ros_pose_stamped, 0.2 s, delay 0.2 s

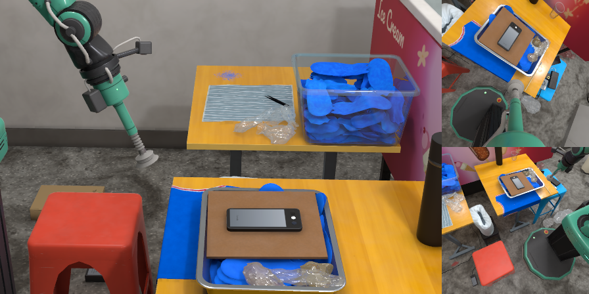R 18 -386 906, -4 -39 -92, -78 -56 28, 40. Camera -1109 -531 1509, 89 1 -45, 2 -100 1
pose: {position: {x: 0.0179, y: -0.3864, z: 0.9056}, orientation: {x: 0.881, y: -0.427, z: 0.067, w: 0.190}}
gripper: {position: 0.0400}

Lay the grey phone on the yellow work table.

pose: {position: {x: 0.0554, y: -0.4457, z: 0.8557}, orientation: {x: 0.891, y: -0.380, z: 0.094, w: 0.230}}
